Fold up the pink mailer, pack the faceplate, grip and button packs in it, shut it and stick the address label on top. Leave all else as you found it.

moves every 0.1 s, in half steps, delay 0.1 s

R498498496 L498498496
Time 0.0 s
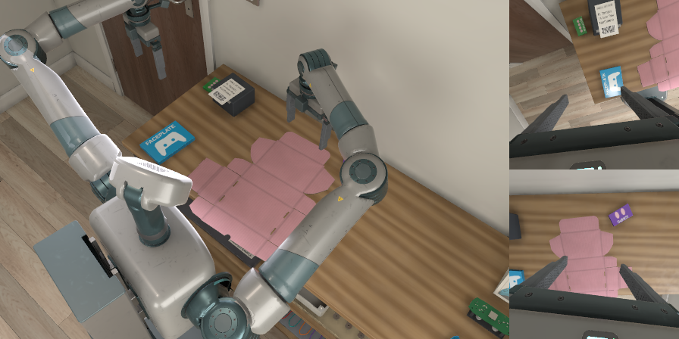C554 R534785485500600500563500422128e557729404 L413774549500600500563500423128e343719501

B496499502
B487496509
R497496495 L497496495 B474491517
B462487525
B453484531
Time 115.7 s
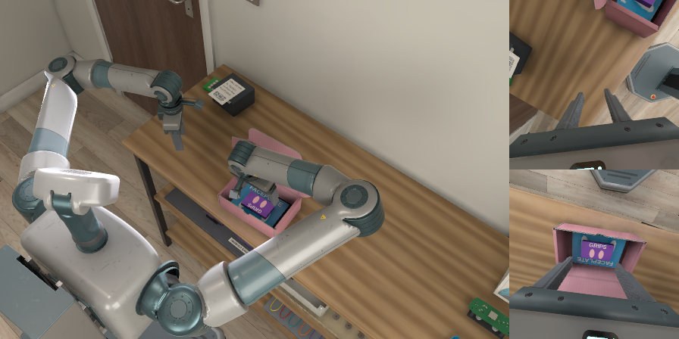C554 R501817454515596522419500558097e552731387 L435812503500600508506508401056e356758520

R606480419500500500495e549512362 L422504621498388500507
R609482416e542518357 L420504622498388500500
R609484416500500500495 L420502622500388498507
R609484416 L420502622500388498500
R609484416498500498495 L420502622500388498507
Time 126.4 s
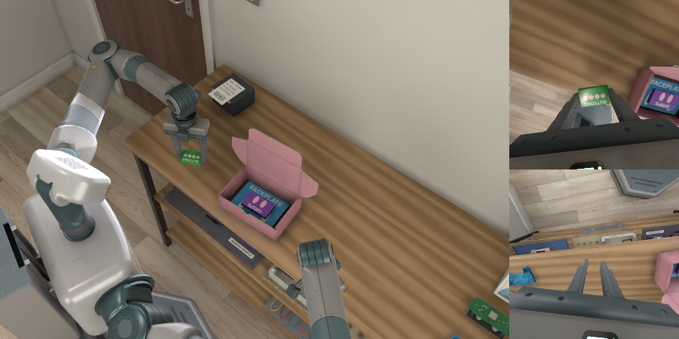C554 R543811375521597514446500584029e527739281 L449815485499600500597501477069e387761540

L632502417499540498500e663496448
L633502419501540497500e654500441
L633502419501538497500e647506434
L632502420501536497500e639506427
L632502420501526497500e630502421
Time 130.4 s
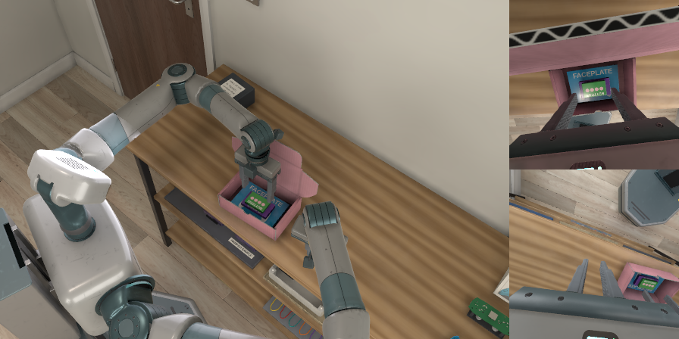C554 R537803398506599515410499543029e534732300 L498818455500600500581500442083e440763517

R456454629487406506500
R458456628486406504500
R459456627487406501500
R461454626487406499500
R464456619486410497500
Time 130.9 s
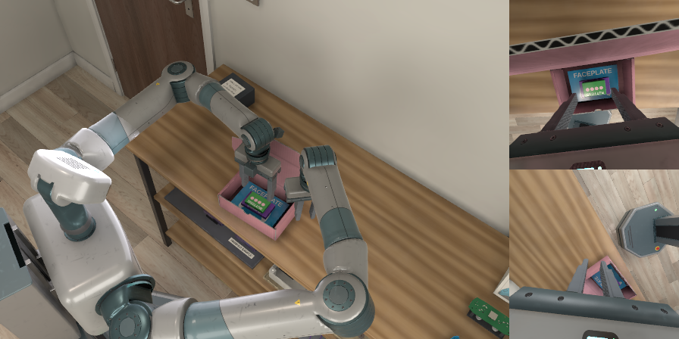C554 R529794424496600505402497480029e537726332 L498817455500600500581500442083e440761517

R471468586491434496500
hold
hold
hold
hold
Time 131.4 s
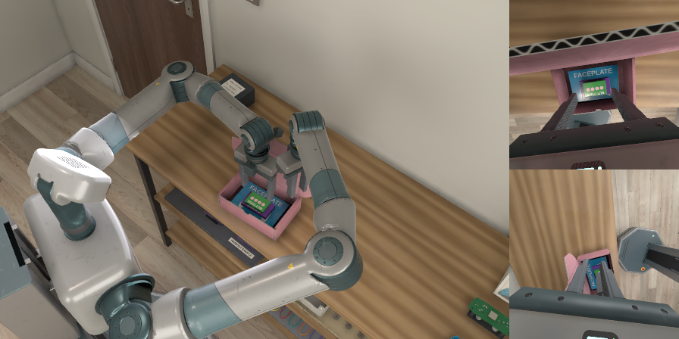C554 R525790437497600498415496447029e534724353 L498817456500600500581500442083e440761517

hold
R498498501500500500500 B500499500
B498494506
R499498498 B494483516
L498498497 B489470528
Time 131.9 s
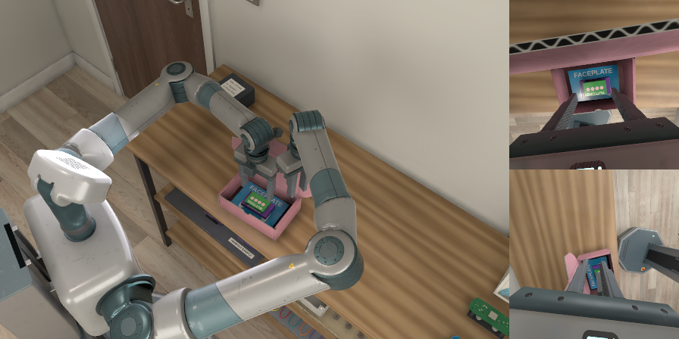C554 R525790438497600498416496446029e534724353 L497817456500600500582500443083e440761516

B486459538
B484450545
B482444551
B481441555
B481441555
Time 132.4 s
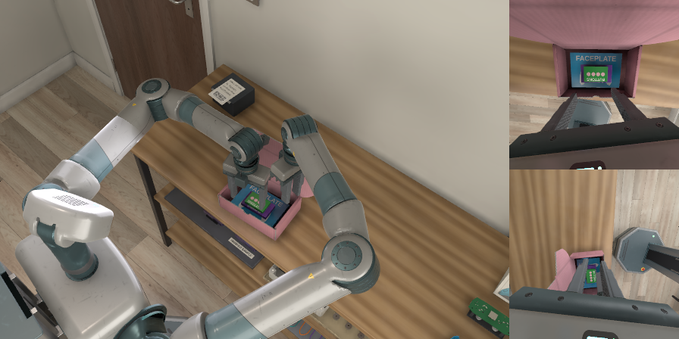C554 R520790432497600497426496433029e542724352 L490817446500600500590500457083e425761499

B482444553
B484449549
B486455542
B489465533
B492477522
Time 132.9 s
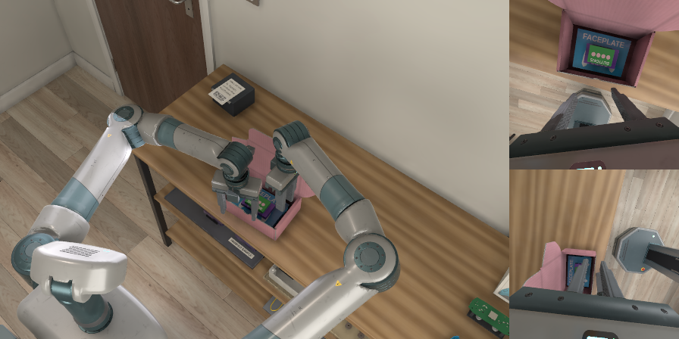C554 R516790427498600497440496420029e553725352 L484817434500600500597500474083e409761474

B496489511
hold
hold
hold
hold
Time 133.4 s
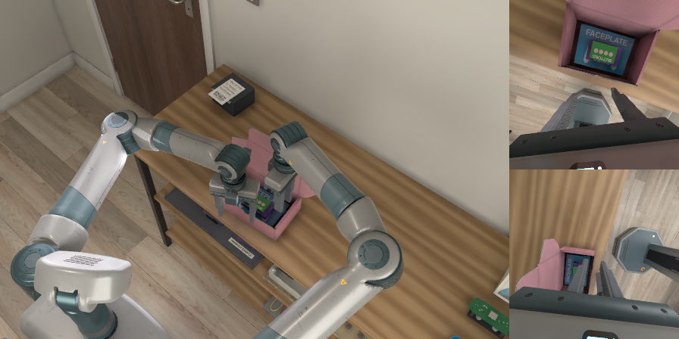C554 R515790427498600497442496419029e555725353 L482817434500600500597500477083e406761468

hold
hold
hold
hold
R541482517 L488472537500534500500
R584466539 L476444575500570498500
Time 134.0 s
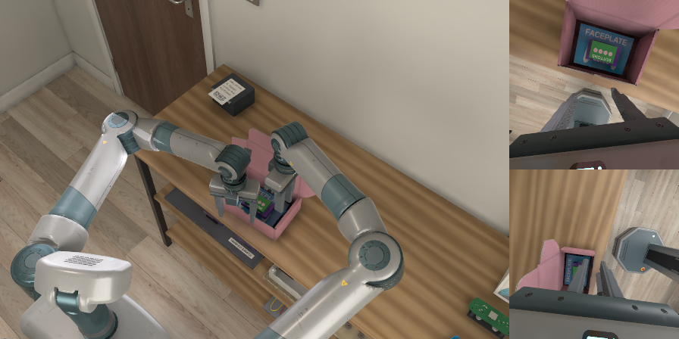C554 R515790426498600497442496419029e555725353 L483817433500600500597500477083e406761468

R607466567 L467422605500596498500
R602480588 L463418616500606498500
R577504607 L461414620500610498500
R549526620 L461414620500612498497
R523530598 L463416620500612500500
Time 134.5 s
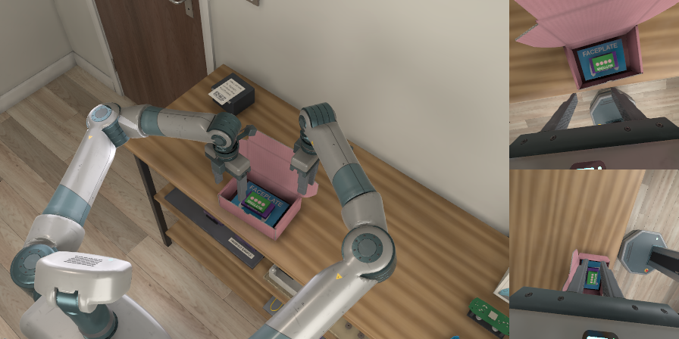C554 R532786440497600497442495419029e551727359 L477804452501600499569498427083e396756470

R508524559 L467416619500610500500
L479426617500608500495
L501438611500606500500e523452490
L526460603500606500495e546438482
L562494589500610500500e583446474
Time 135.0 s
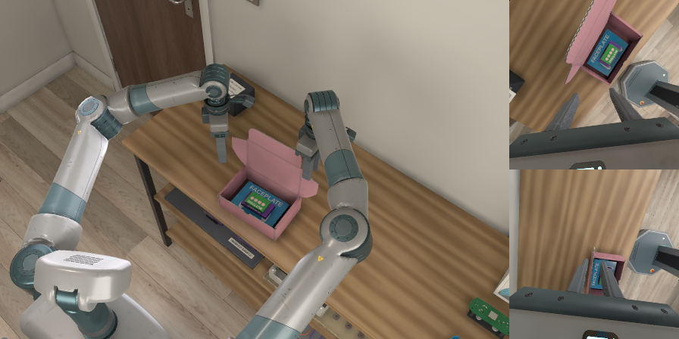C554 R535790453498600497442496419029e543731370 L472789476500600496500496400075e392749470

L580518568502602500495e604470470
R500498498 L568522541504574499500
L540514518504540499495
L515504506
L502500500502504500495
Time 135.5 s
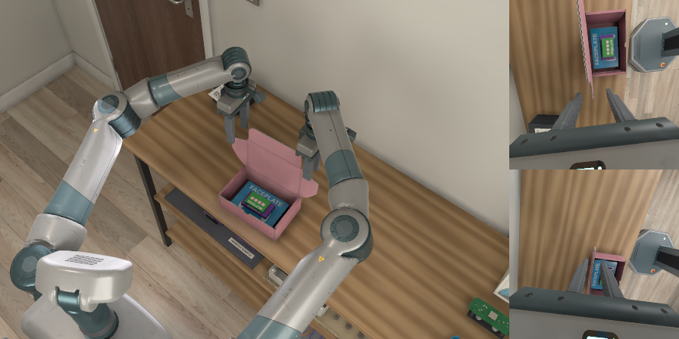C554 R536790453498600497442496419029e543731370 L484790489498600496443495418060e406742466

L500498498502502500500
L502500498502500500495
hold
L499498496500500500495
L499498496
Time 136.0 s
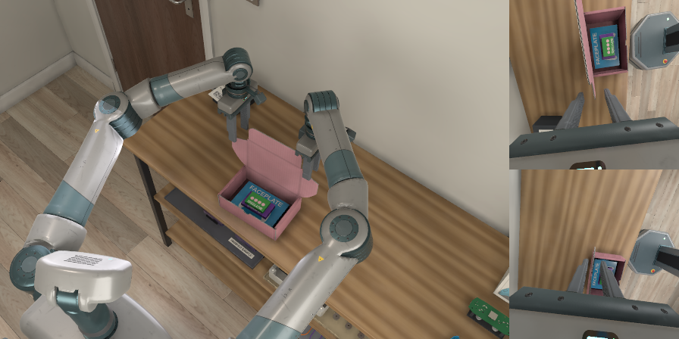C554 R536790453498600497442496419029e543731370 L484790490498600497442497419050e406742466

R499498496 L499498496500500500495
hold
L500498498500500500495
hold
L497498496500500500495
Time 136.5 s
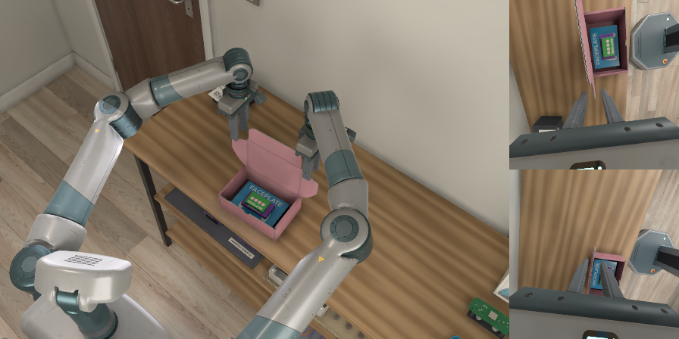C554 R536790453498600497442496419029e544731370 L484790490498600497442496419035e407742466

hold
hold
R500518498 L500516498
R500544498500500500493 L500542498500500500493
R500558498 L500558498
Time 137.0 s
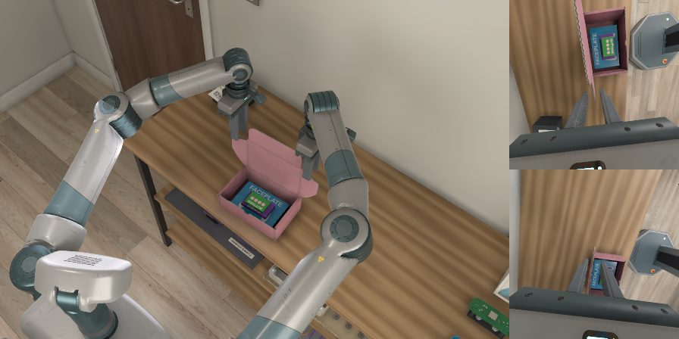C554 R536790453498600497442496419029e544731370 L484790489498600497442496419030e406742466

R498556498500500500493 L500556498498500500493
R497540494500504500500 L497540496500496500500
R495520493504512497494e506506499 L494520491504490497494
R489508484507526495500e515490481 L489506484509474494500
R482500477515544491497 L485500474514456489497
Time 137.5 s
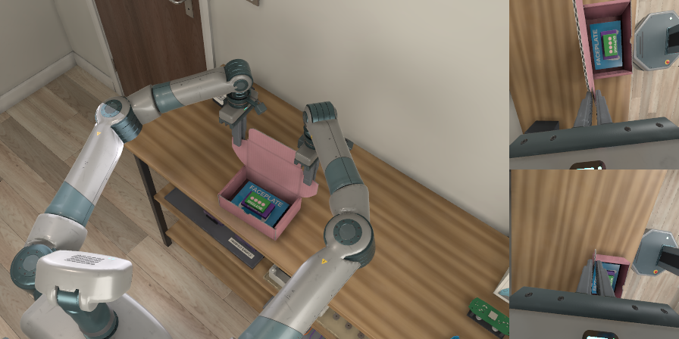C554 R535800453498600497440496420009e546736369 L484800489498600497443496418009e405748467

R477500473517560491500 L483500470514440487500e447500513
R477500473517572493497 L484500468512428488497
R473502474517578495500 L486502466510422486500
R474502476518584497500 L488502466508416485500
R470504479520586499500 L490504465507414483500
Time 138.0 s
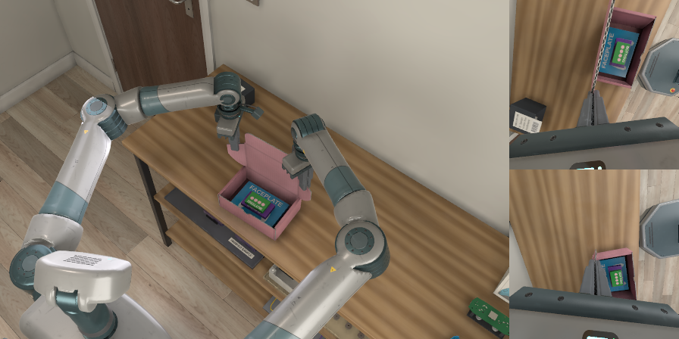C554 R532801448505600507414508449002e551731361 L481800484505600507480508402002e395748470

R468504481522588500500 L492504465507412479500e472504505
R469506483523588502504 L496506464506412477504
R469508485525586504500 L498506464504414475500
R470508489525584506500 L501508467502416473500
R470510491528582507500e497482494 L503508467502418473500
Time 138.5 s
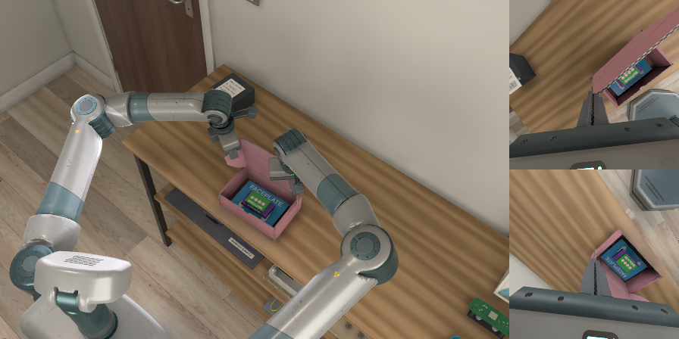C554 R526802445513598517401511508002e553726357 L480802478512598517539511409002e388749471

R470512491530578507500 L501510469503424471500
R472514491533570505500 L501512469506430466500
R475518486538554498500 L495516470514446465500
R476522480541536491500 L491520471522464464500
R480528475542520483500 L485526472531480466500
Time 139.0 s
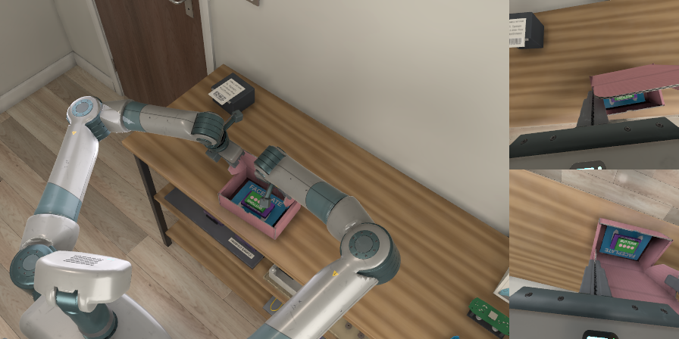C554 R520804444522593530417502556002e552722355 L480805472521593530580501440002e384752472

R481530473543510477500 L483528472535490468500e470532503
R483534472540504475500 L482532475537496469500e474540502
R486536476540502473500 L484532478538498471500
R488530480533500478500e489532532 L487528482532500476500
R491522485523498482500 L489520486526502483500
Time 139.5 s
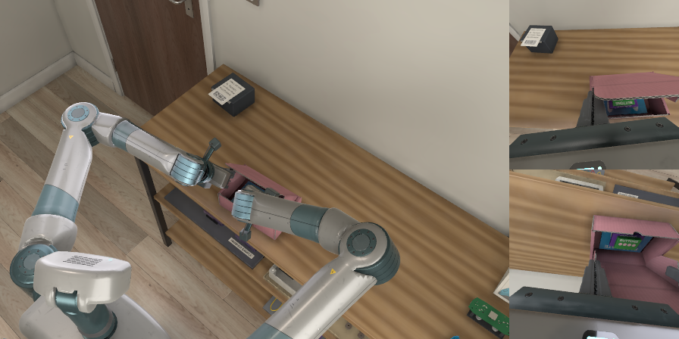C554 R516811439538576552422496562002e552724357 L478811467538576552584496446002e378760472

R496522487519496481500 L488520490525504490500
R498526486518492475500 L488522492531508491500
R498524486516492475500 L490522491529508493500
hold
hold
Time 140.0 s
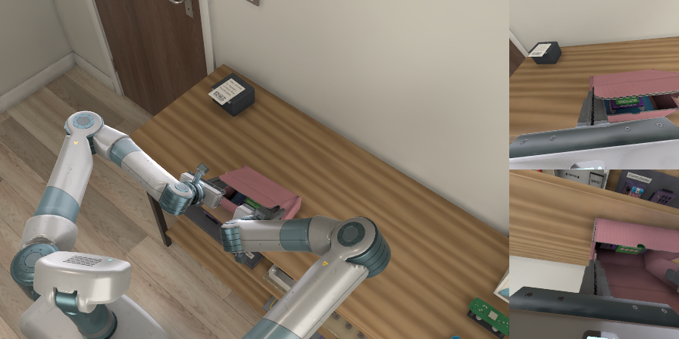C554 R515816437546560565419499558002e549730363 L476816465547560565581499442002e377768472

hold
hold
hold
hold
R500500498500500500516
hold
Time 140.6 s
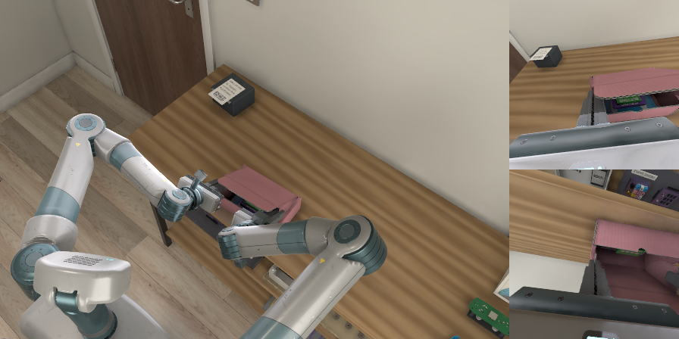C554 R515816436548557567418501558002e548731365 L475817465548557566581501441002e377770472

hold
L500498498
R500496498
R488486478493502505500e499480492
R472470452482504513493e500454478
R482454432477502522500e524436437
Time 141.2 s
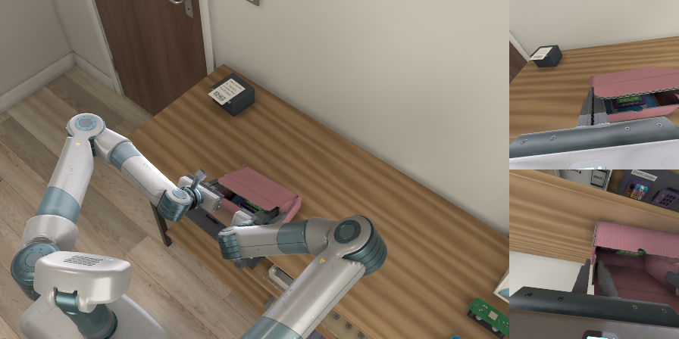C554 R514816436548558566418501558018e548731365 L475817465548558566581501441002e377769472

R510444425478498526496e555436391
R537434455476494537500e573442356
R549422500473490547497e570452350
R531424552470488560500
R493446592469486568500
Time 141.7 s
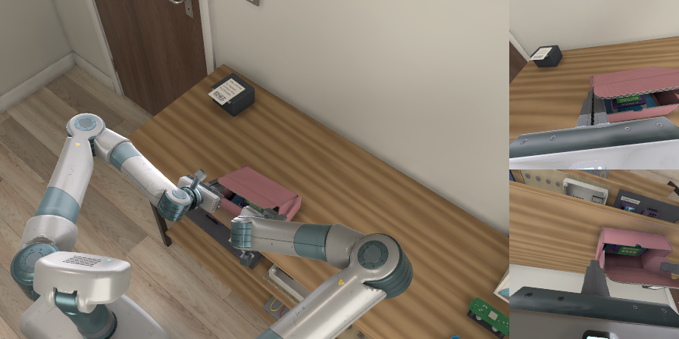C554 R517806426534577555418495557000e557719345 L475816465547558566581501441002e377770472

R453476616468484572500
R417504622466484575500
R397520609470484572500
R393530585472486564500
R408532554480490548500 L500496498502500498516
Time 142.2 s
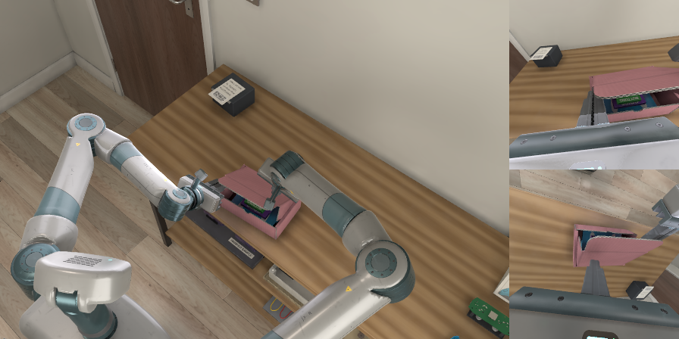C554 R509802447488593535422469554000e558726349 L475817465547558566581501441002e377769472

R437526525489494530500
R466518506 L490490488494500503500
R483512497 L470476467478502516500e486456502
R490512491e501512504 L446462458466504524495e464432502
R492518487e500508502 L422458469464502526500e431426502
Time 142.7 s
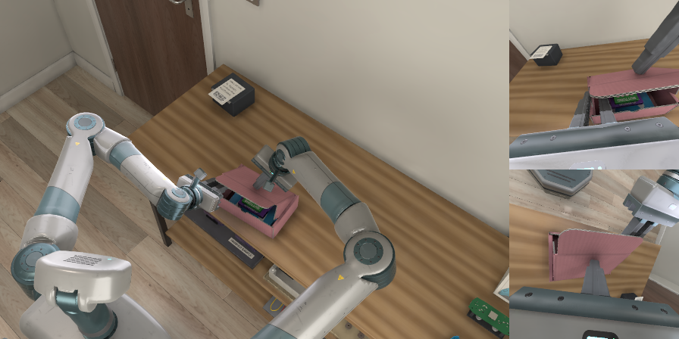C554 R497806454466591526427457554000e555738359 L474816463546561564581501441018e377768472

R489530484 L414456482470506525500
R487544482 L431448485482514527500
R486556480 L451440484494522527500
R489560482 L468436479501526528500
R494552487 L478436477507530527505
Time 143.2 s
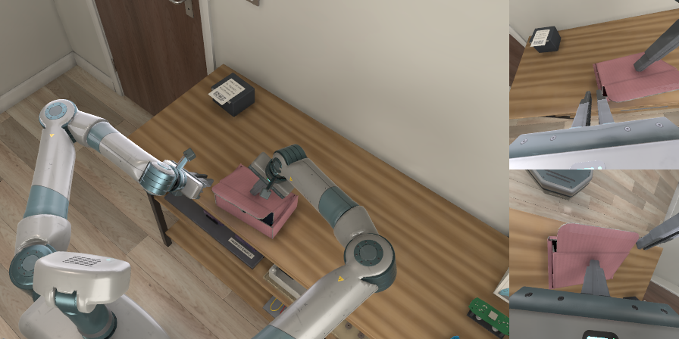C554 R495812451466590526427457554000e556740359 L460806459537578550576505436014e365754472

L488438478511530527500
R502508498 L498442478514532524510
R507478503 L512448478518532521500
R512456510 L524452476519532519509
R515442518 L534458476523530516500e552456495
